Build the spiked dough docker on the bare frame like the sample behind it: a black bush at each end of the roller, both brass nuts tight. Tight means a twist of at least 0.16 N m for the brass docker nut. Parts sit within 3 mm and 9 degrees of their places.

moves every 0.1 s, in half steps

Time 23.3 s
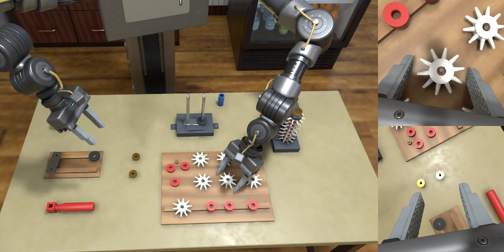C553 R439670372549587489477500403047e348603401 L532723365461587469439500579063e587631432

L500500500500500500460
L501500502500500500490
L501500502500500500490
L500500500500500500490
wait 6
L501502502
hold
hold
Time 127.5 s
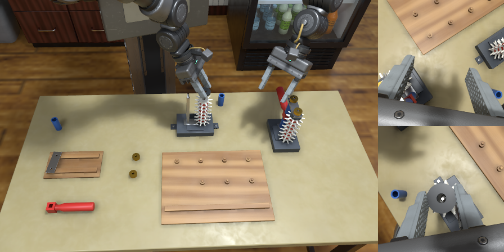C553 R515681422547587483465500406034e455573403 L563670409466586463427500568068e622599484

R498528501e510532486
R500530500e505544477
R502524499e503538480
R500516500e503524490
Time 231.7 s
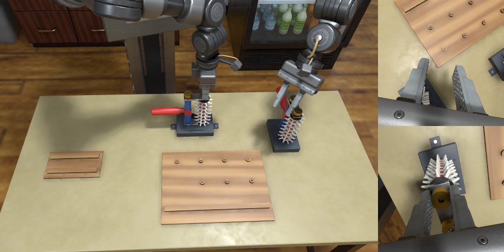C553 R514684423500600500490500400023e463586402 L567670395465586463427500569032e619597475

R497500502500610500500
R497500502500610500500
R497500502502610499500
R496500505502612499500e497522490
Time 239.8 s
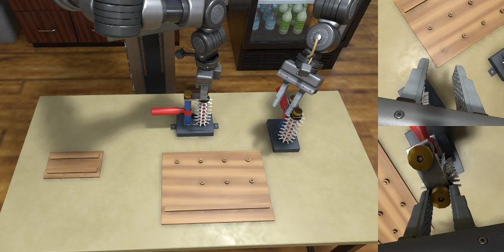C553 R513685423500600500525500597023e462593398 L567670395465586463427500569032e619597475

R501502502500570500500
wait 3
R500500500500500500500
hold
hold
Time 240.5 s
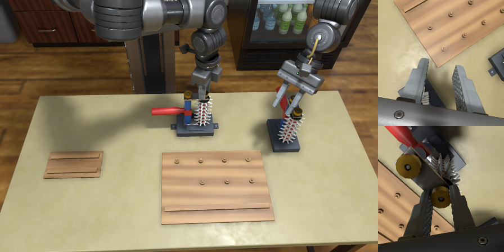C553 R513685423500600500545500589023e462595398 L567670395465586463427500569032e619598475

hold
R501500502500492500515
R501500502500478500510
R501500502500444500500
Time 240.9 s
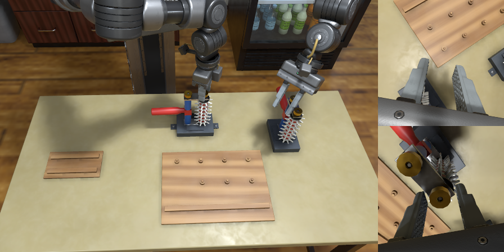C553 R514685423500600500536500593035e462595398 L567670395465586463427500569032e619597475

R500500500500410500500
R499500498500392500500e499474508
R498500501500388500500
R498498501500388500500
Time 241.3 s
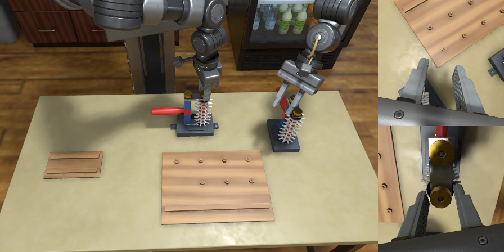C553 R513685423500600500463500593033e463590400 L567670395465586463427500569032e619598475

R498500501500388500500
R500500500500388500500e501474512
R500500500500388500500
R500498500500388500500
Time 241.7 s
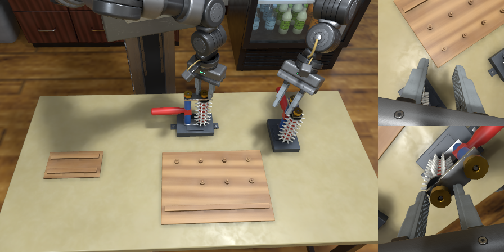C553 R513685423500600500408500540033e463586402 L567670395465586463427500569032e619597475

R500500500500388500500
R500500500500388500500e503472518
R500500500500388500500
R500498500500388500500
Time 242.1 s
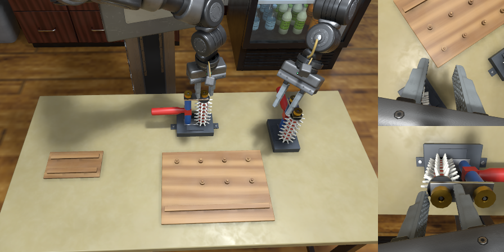C553 R514685423500600500407500463033e464581405 L567670395465586463427500569032e619598475

R500498500500388500500
R500500500500388500500
R498500501500388500500e502492506
R497500500500388500500
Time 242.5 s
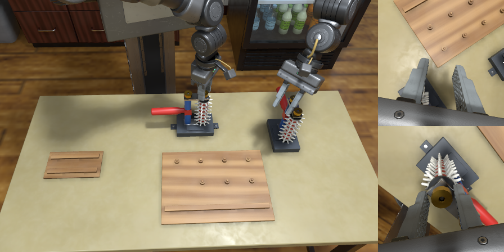C553 R513685423500600500460500408033e465578408 L567670395465586463427500569032e619597475

R500500500502390499500e497498500
R500500500500388500500e499500498
R500500500500390500500e498506494
R500500500500388500500e499502498
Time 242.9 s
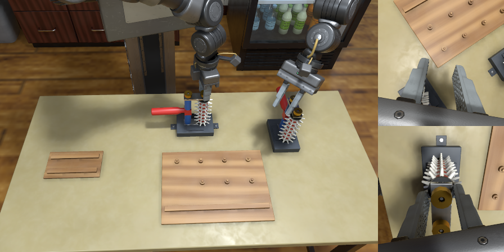C553 R513685423500600500536500407033e465578408 L567670395465586463427500569032e619597475

R500500500500388500500e498498501
R500498500500388500500e499500498
R498498501500388500500
R498500501500388500500e499504496
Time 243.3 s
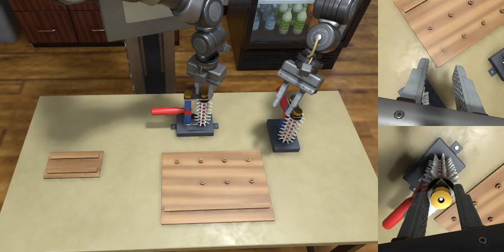C553 R513685423500600500592500460033e465578408 L567670395465586463427500569032e619597475

R500500500500394500500
R500500500500432500500
R499500498500472500500
hold
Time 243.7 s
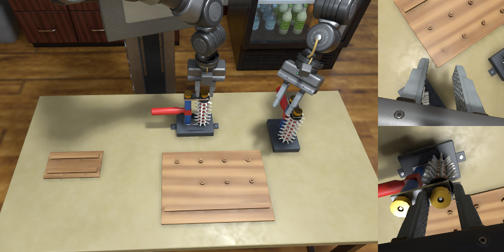C553 R513685423500600500600500499033e465577408 L567670395465586463427500569032e619597475

R500500500500500500500
hold
R500500500500524500467
R498500501500566500500
R498500501500600500500
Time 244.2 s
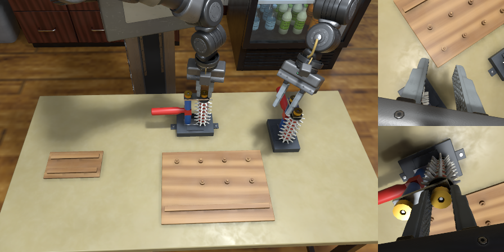C553 R513685423500600500598500480025e464578407 L567670395465586463427500569032e619597475

R500500500500612500500
R500500500500614500500
R500500500500614500500
R498500501500614500500
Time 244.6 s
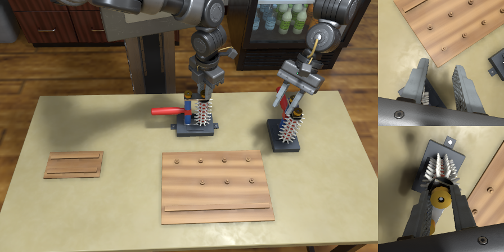C553 R513685423500600500555500416025e463584403 L567670395465586463427500569032e619597475

R498500501500614500500
R498500501500614500500
R498500501500614500500e497520490
R498500501500612500500
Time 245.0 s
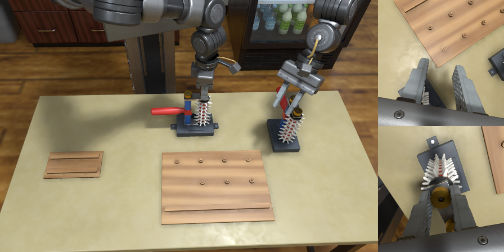C553 R514685423500600500478500402025e462589400 L567670395465586463427500569032e619597475

R500500503500612500500
R500500503500612500500
R500500503500614500500
R500500503500614500500e499510496
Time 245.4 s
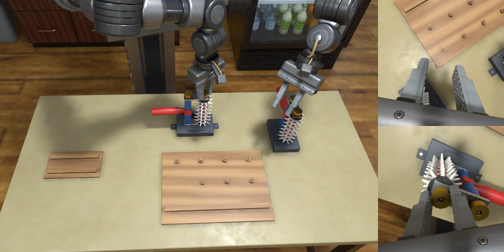C553 R513685423500600500415500447025e462594398 L567670395465586463427500569032e619597475

R500500503500614500500e501498502
R500500503500612500500
R500500503500612500500e501496502
R500500503502614499500e500492503
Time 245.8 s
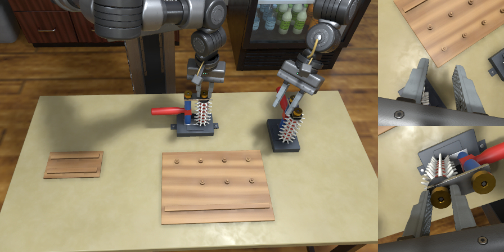C553 R513685423500600500403500523025e462594398 L567670395465586463427500569032e619597475

R500500503500616500500
R500500503500614500500e500502500
R500500503502614499500e500500500
R501500502502614499500
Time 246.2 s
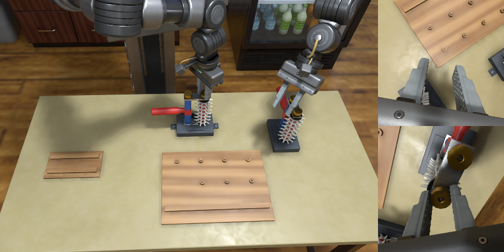C553 R513685423500600500448500586025e462593398 L567670395465586463427500569032e619597475

R501500502500614500500e500500500
R501500502500614500500e500498500
R501500502499614498500
R501500502499590498500
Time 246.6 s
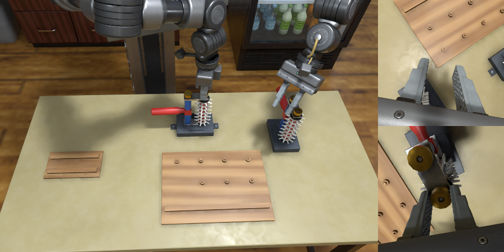C553 R513685423500600500525500597025e462594398 L567670395465586463427500569032e619597475

R501500502502546499500
R501500502500514500500
hold
hold
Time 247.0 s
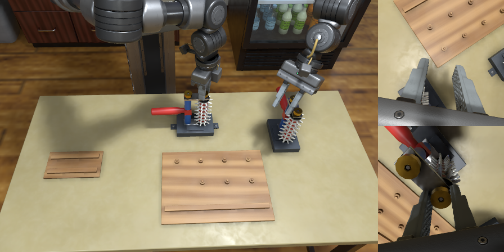C553 R513685423500600500545500589025e462596397 L567670395465586463427500569032e619597475

R501500502500492500515
R501500502500478500508
R501500502500442500500e499484506
R500500500500408500500
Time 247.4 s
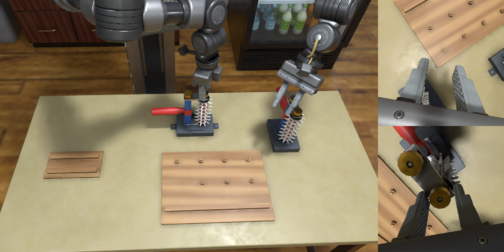C553 R514685423500600500529500596033e462595398 L567670395465586463427500569032e619597475

R499500498500388500500
R500498500500384500500
R498500501500384500500e501472512
R500500500500386500500
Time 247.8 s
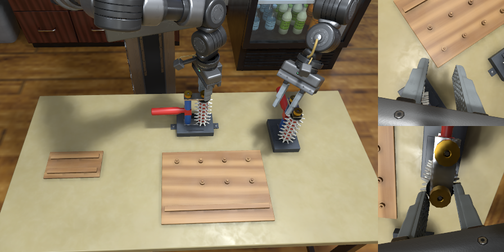C553 R514685423500600500452500588033e463590400 L567670395465586463427500569032e619598475

R500500500500386500500
R500498500500386500500
R498498501500386500500e502472513
R497500500500384500500
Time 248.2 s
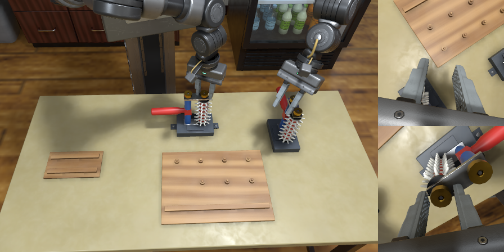C553 R513685423500600500404500527033e463585403 L567670395465586463427500569032e619597475

R500500500500384500500
R500500500500384500500e503476518
R500498500500386500500
R500498500500386500500
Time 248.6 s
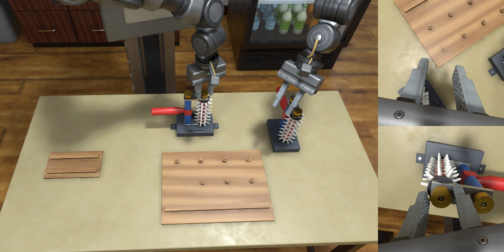C553 R513685423500600500414500449033e464580406 L567670395465586463427500569032e619598475

R500498500500384500500
R500500500500384500500e501492504
R500500500500386500500
R500500500502386499500e498502497
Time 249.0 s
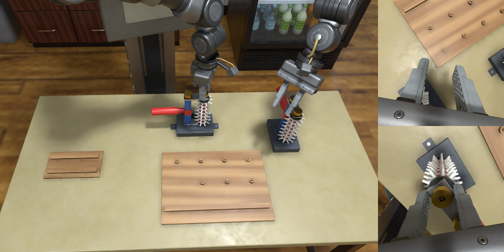C553 R514685423500600500477500403033e465578408 L567670395465586463427500569032e619597475

R498500501500384500500
R498500501500386500500e498502497
R500500500500386500500e498500497
R500500500500386500500e498506494
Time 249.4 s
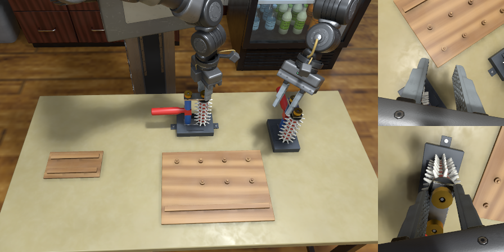C553 R514685423500600500554500416033e465578408 L567670395465586463427500569032e619598475

R499500498500386500500e499502498
R498500501500384500500
R500500500500384500500e500500500
R500500500500392500500
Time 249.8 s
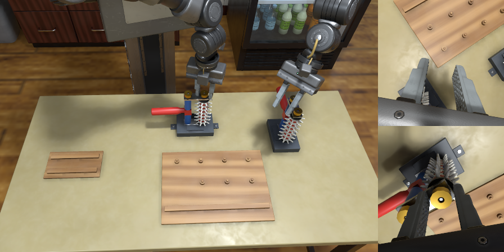C553 R513685423500600500598500481033e465578408 L567670395465586463427500569032e619598475

R500500500500430500500
hold
hold
R500500500500500500500
hold
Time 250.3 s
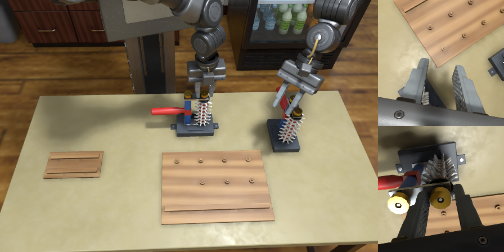C553 R514685423500600500599500512033e465577409 L567670395465586463427500569032e619598475

hold
R498500501500546500467
R498500501500590500500
R500500500500614500500
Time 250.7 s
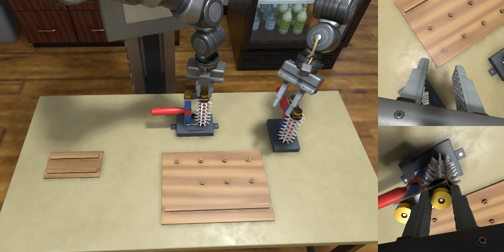C553 R513685423500600500596500473024e465579407 L567670395465586463427500569032e619598475

R499500498500616500500
R499500498500618500500
R499500498500616500500
R497500500500616500500
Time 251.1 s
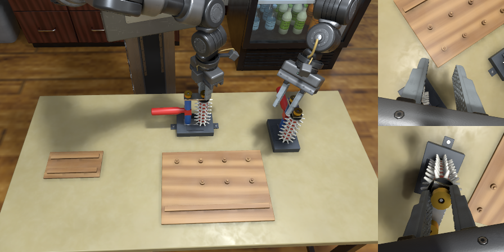C553 R514685423500600500547500412024e463584403 L567670395465586463427500569032e619598475

R497500500500616500500
R497500500500616500500
R497500502500616500500e496520488
R497500502500616500500
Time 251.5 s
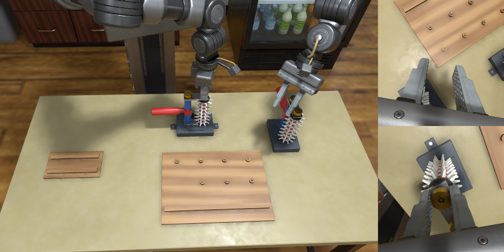C553 R514685423500600500468500405024e463589400 L567670395465586463427500569032e619598475

R497500502500614500500
R498500501500598500500
R498500504500584500500
R498500504502576499500
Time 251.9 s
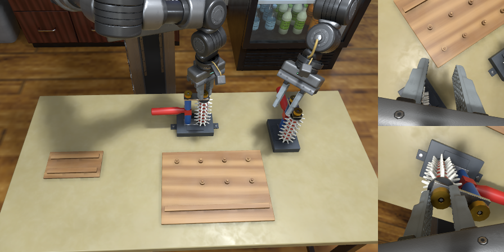C553 R514685423500600499416500446023e462594398 L567670395465586463427500569032e619598475

R498500504502574499500e497506495
R500500503502574499500e501490504
R498498501500492500500e500502500
hold
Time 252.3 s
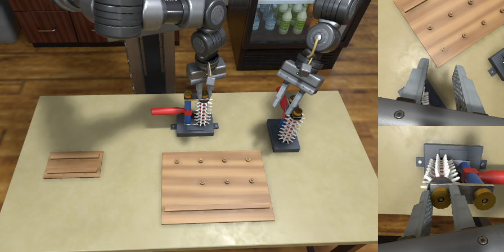C553 R513685423500600499407500462023e462594398 L567670395465586463427500569032e619598475

hold
hold
hold
R500500500500514500500e502484506
R500500500500530500500e500478507
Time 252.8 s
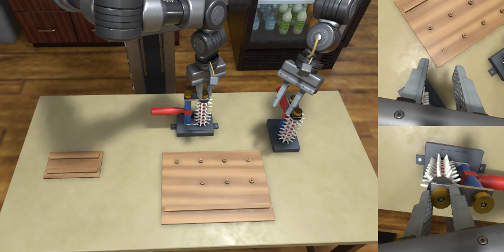C553 R513685423500600500407500462023e462594398 L567670395465586463427500569032e619598475

R500500500500534500500
R500498500500526500500
R500498500500516500500
hold
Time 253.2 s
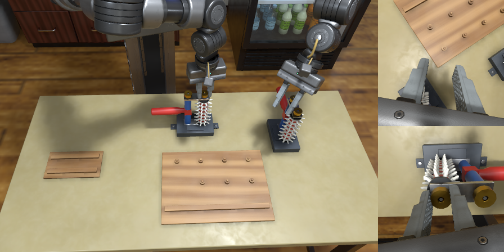C553 R513685423500600500403500477023e462593399 L567670395465586463427500569032e619598475

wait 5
R498498501
hold
hold
R498498501500504500515
R498498501500504500512
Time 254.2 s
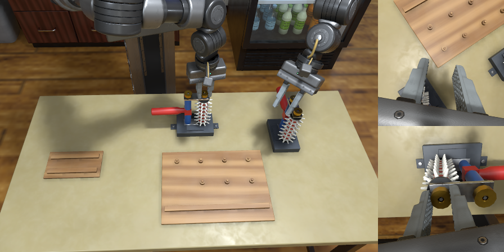C553 R513685423500600499402500478025e462593398 L567670395465586463427500569032e619598475

hold
hold
R500488500500502500500
R500468500
